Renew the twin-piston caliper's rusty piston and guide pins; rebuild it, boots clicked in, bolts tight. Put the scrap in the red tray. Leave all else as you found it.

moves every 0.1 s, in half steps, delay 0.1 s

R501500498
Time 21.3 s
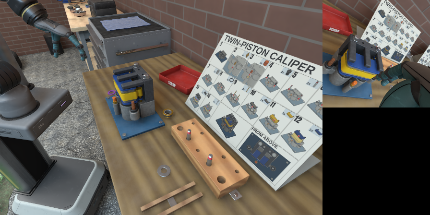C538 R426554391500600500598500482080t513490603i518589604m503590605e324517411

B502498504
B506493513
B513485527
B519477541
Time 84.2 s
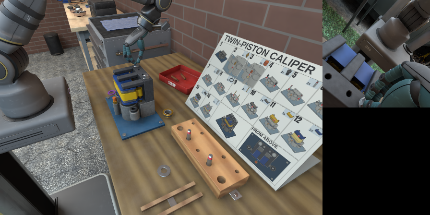C538 R475568409501600500406501465005t515531602i519547604m505551604e434502382

Rt497484502i500512501m500508501
Rt499493500i499504500m500503500
Rt500498500
R501498498500510500500t500501500
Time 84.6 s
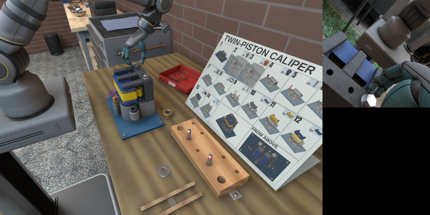C538 R475570410500600500406500465032t512517604i520561606m506561605e434502382

R501500498500552500500i500499500
R501500498500598500500
R501500498502636501500t500501500
R501498498502654501500
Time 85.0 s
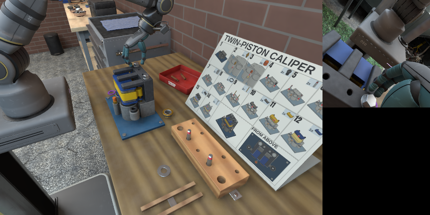C538 R475570409501600500400501492030t513518604i520560606m506561605e434501379

R500498500502662501500
R500498500502664501500
R501498498502664501500
R503498499502664501500
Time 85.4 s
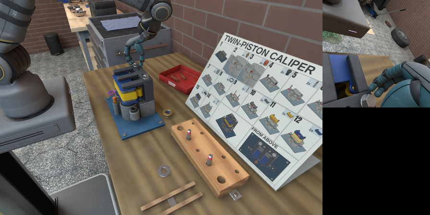C538 R475570410501600500427501568029t513518604i520560606m506561605e425493372

R501498498502664501500
R501500498502664501500
R501500498502664501500
R502500496502660501500
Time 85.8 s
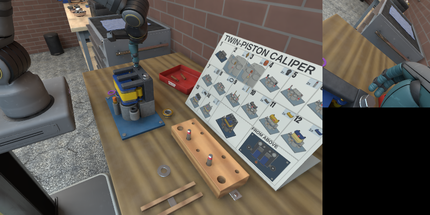C538 R475570410500600500503500600029t513518604i520560606m506561605e407485371

R502500496502646501500
R500500496500628500500
R502498496500612500500
R503498499501600498500e447498524
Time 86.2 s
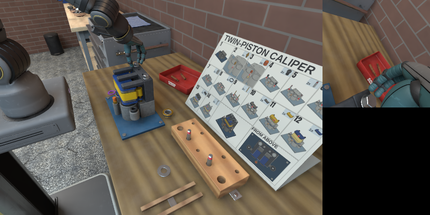C538 R474570409499600499571501570029t513518604i520560606m506561605e393483372

R504496502502592496500
R503496504502588496500
R503498504501588498500
R503498504501600498500e456526610
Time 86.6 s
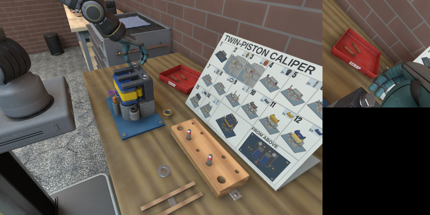C538 R474569409500600500596500529029t513518604i520560606m506561605e386483378

R504500500500616500500
R503504499500634500500
R501508498499648502500
R500510500500658500500
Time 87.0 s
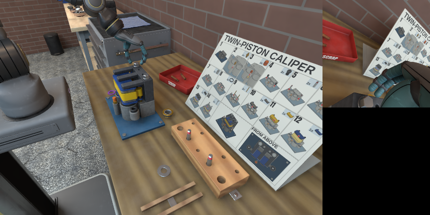C538 R475568409500600500596500471029t513518604i520560606m506561605e379491400

R500510500500662500500
R500508500500664500500
R500508500502664501500
R500506500501664503500e626582557
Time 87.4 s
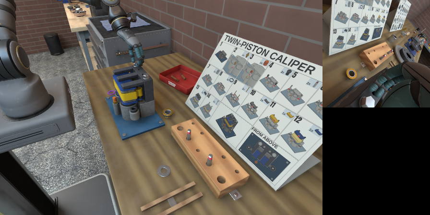C538 R475569409501600500542500409029t513518604i520560606m506561605e388507421

R498504499501664503500
R499500497501634503500
R500498496499588502500
hold
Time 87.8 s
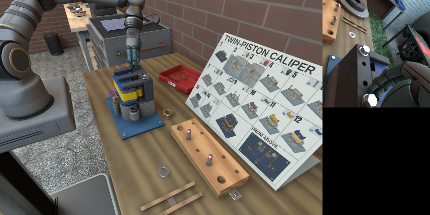C538 R475570410500600500464500407029t513518604i520560606m506561605e405517425

hold
hold
hold
hold
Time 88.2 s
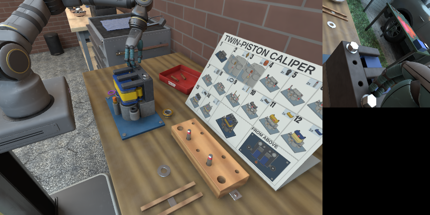C538 R475570409500600500453500412029t513518604i520560606m506561605e407517425

hold
hold
R501498498
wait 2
Rt500503500i500496500m500497500
Rt500505500i500494500m500495500
hold
Rt500505500i500494500m500495500
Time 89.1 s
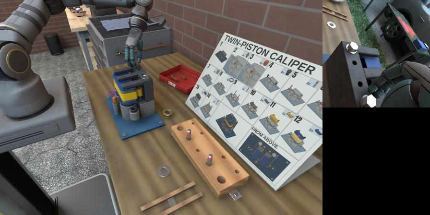C538 R475570409500600500453500412021t513522604i520555606m506557605e407517424

Rt500504500i500494500m500495500
Rt500504500i500494500m500495500
Rt500504500i500494500m500495500
Rt500504500i500499499m500495500
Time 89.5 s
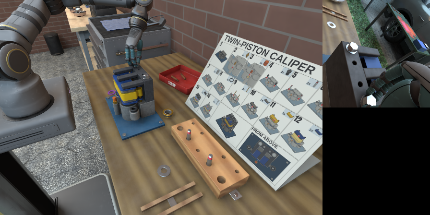C538 R475570409500600500453500412013t513526605i520550606m506552606e407517424

R500500500t500504499i499496499m500498499
Rt501511496i499494497m499495497
Rt502517494i498490497m499492496
Rt501514495i498492497m499492496
R500498500500490500500t501515495i498492497m500491496e493490496
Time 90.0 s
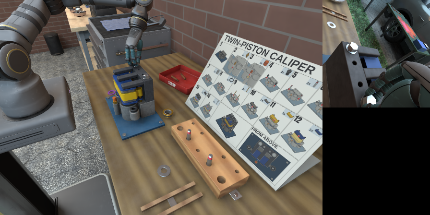C538 R475570409500600500453500411010t513527604i520548605m505552605e407517424

R500500500502448501500t501516494e457474496
R500498500502402501500
R498498499500362500500
R498498499500344500500
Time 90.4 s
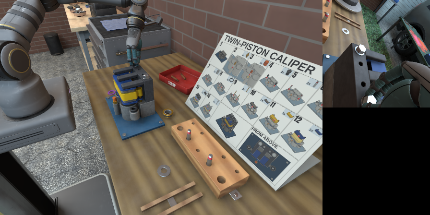C538 R475570409500600501488501401009t514528604i520548605m506551605e398512424

R498498499498336499500e382410429
R499498497498334499500
R499498497498332499500
R499498497498334499500
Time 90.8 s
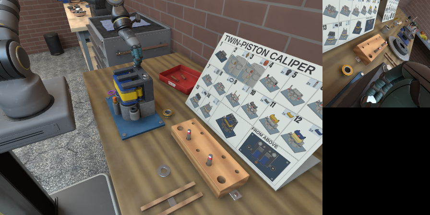C538 R475569410500600500566500425008t515528604i520548605m506550605e382499412

R499498497500340500500
R499500497500348500500
R497506496499366502500t498514495m499493497e539444344
R499512497497384501500t499513495i499494498
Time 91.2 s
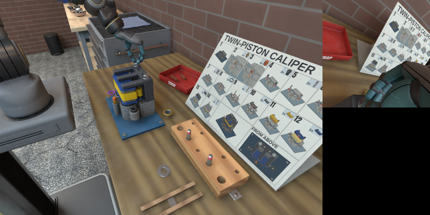C538 R475568410500600501600500496003t515531603i519545604m506550605e382485386

R500514496498400499500
R501514494498408499500
R501514494497406501500
R501514494497402501500
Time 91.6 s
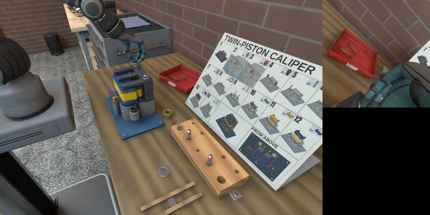C538 R474568410500600501589500545002t514532603i520544604m505550605e388483374

R503512495498398499500
R503512495501384498500
R505512496501366498500
R505512496501348498500
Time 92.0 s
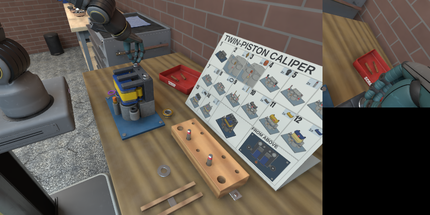C538 R474568410500600500551500586002t514532603i520544604m505550605e397483371

R506512497500338500500
R506512497502334501500e637546493
R505512498502334501500
R505512498502334501500
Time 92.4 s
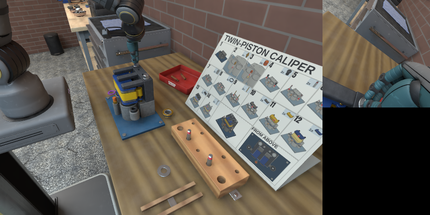C538 R474568409500600500470500595002t514532603i520544604m505549604e416489371

R505512498500334500500
R504512500500332500500
R504512500500334500500
R504512502501368503500
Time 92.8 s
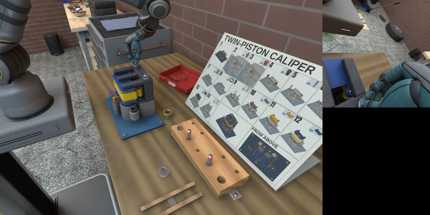C538 R474568409501600500408501539002t514532603i519543604m505549604e430498374

R504512502501414503500
hold
hold
hold
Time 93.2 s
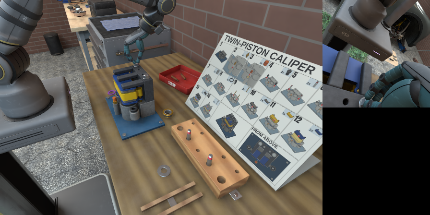C538 R475568409500600500400500503002t514532603i519543604m505549604e434501377

hold
Ri499496498
Rt500509497i499499499m500496498
Rt499499500i500507501m500503500
Rt499489502i501514502m500509501
Rt499486502i501516502m500511501
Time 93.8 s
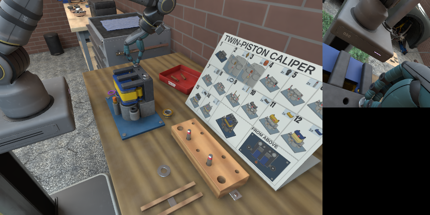C538 R475568409500600500400500503004t514532603i519546604m505550604e434501377

Rt498484502i501514501
Rt498485501i500506500m500504500
Rt499495500
R500500500500502500500t500501500i500499500
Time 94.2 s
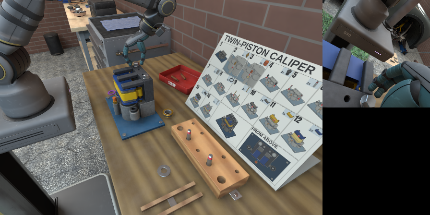C538 R475569409500600500400500502032t513516605i520561605m505560605e434502377

R500500500500536500500t500503500
R500500500500582500500
R501498498500628500500
R501498498500654500500
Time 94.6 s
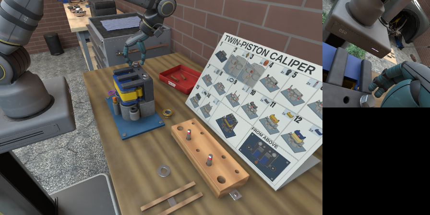C538 R475570410500600500403500523029t513518605i520560605m505560605e432499375

R501498498500664500500
R501498498502668501500
R501498498502668501500
R501498498502668501500
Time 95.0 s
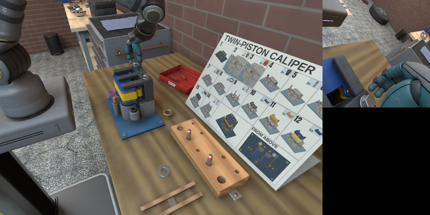C538 R475569410500600500452500588029t513518605i520560605m505560605e418490370

R502500496502668501500
R502500496500668500500
R502500496500654500500
R502500496500632500500
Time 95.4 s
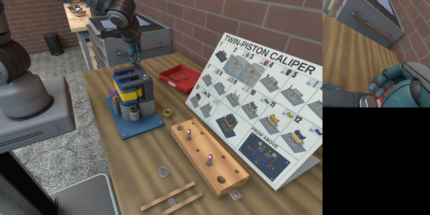C538 R475569410499600499537501593029t513518605i520560605m505560605e399484371

R501500498501612498500
R503500499501600498500
R502498501501594498500
R504496502501592498500
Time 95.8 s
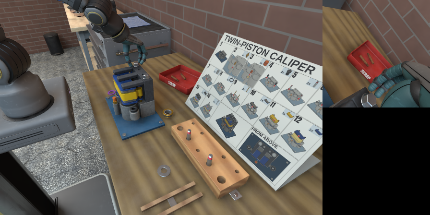C538 R474570409499600499584501555029t513518605i520560605m505560605e389483373

R504496502504590497500e463508562
R504496502503596499500
R504498502501610498500e457532624
R502502501500628500500
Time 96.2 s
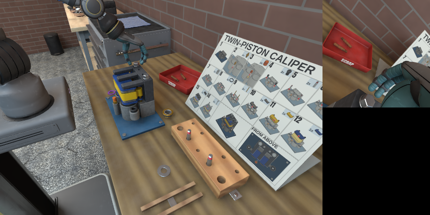C538 R474569409500600501599500511029t513518605i520560605m505560605e383484383

R503506499498646499500
R501510498500658500500
R501510498499666502500
R500510500501668503500
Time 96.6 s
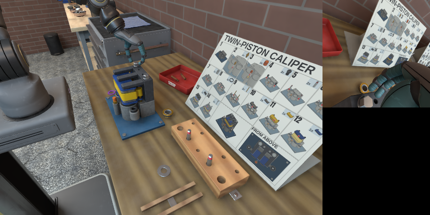C538 R475568409501600500580500441029t513518605i520560605m505560605e381496409

R500508500501670503500
R500506500501668503500
R498504499499668502500e634582546
R498502499499660502500
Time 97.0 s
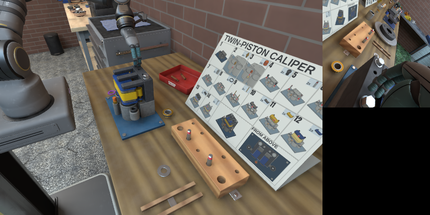C538 R475569410501600501505501400029t513518605i520560605m505560605e397511423

R499500497499620502500
hold
hold
R499498497502510501500
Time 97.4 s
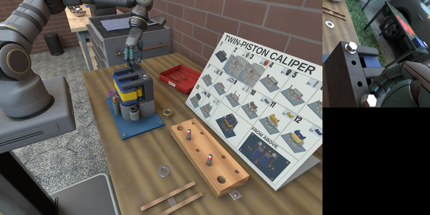C538 R475570409500600500447500415029t513518605i520560605m505560605e409517424

R501498498
hold
R501498498500506500500
R501498498500530500500
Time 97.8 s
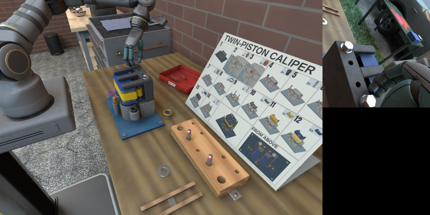C538 R475569409500600500445500417029t513518605i520560605m505560605e409517424

R503500499500556500500
R503500499500556500500
hold
hold
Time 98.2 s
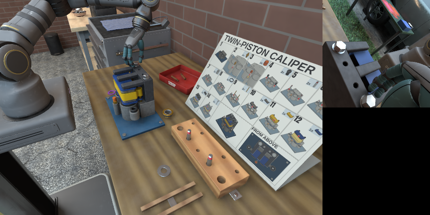C538 R475569410500600500427500432029t513518605i520560605m505560605e415519423

hold
hold
hold
Rt500505500i500494500m500495500
hold
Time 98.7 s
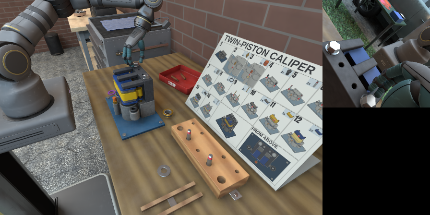C538 R475569410500600500424500435029t513518605i520560605m505560605e415519422

Rt500505500i500494500m500495500
Rt500505500i500494500m500495500
Rt500504500i500494500m500495500
Rt500504500i500494500m500495500
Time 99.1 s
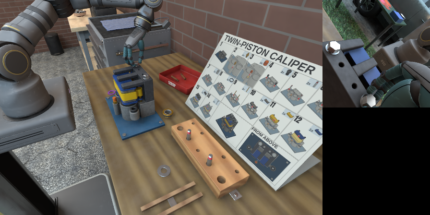C538 R475569410500600500424500435016t513524605i520553606m505554605e415519422

Rt500504500i499499499m500495500
Rt500501500i499497499m500499500
Rt501508498i499494498m500497498
Rt501514495i498491497m500494496
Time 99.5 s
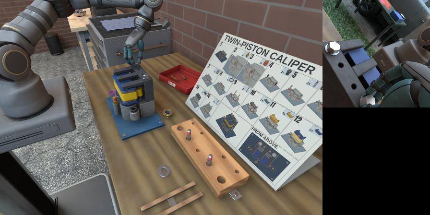C538 R475569410500600500424500435010t513528604i520550606m505551605e415519422

Rt501512496m500494497
Rt501512496i498491498m500494498
R501500498500476500500t501512496
R501500498500430500500i499491497e450478510
R500500500500386500500t501513496
R500498500500356500500i498492497m500493497
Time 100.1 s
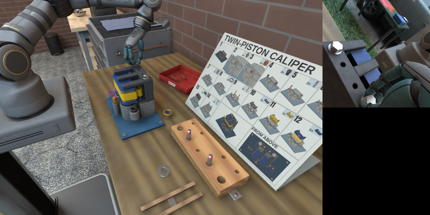C538 R475569409500600500436500423009t513528604i521549606m505551605e410517424

R500498500500342500500t501515495
R501498498500336500500t502517494i497491497m499492497e368426467
R501498498498336499500
R501498498498336499500t501517494
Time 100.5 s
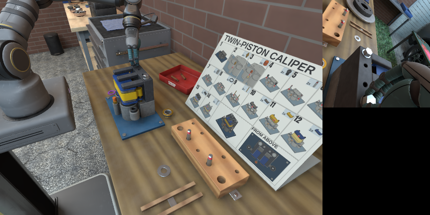C538 R475569409500600501510501401009t513528604i520549606m505550605e391507421

R501498498498336499500e418400385
R501498498498336499500
R501498498498342499500
R499500497500350500500
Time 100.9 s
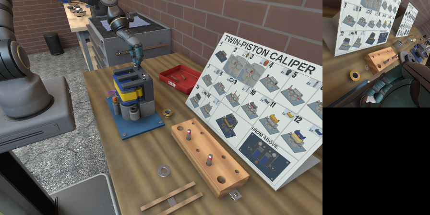C538 R475569410500600500582500442008t514528604i520548605m504549605e380492403

R499502497500362500500e531434338
R499504497500378500500t498516494i499493497
R500510496500394500500t499513495i499493498
R500512496498406499500
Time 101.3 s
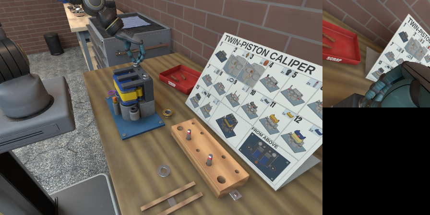C538 R475568410500600501599500511002t515532603i519544604m504549605e384484380

R501512494497410501500t500514495i499494498m500492497
R501512494497406501500
R503512495499400502500
R505512496500392500500
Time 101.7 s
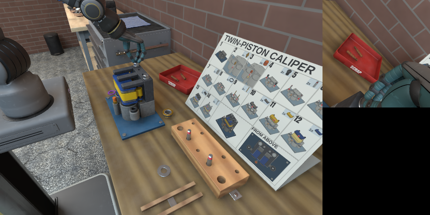C538 R474568410500600499583500556002t514532604i520544605m504549605e390483372

R505512496502376501500
R505512496503358499500
R506512497502346501500e627528490
R505512498502338501500
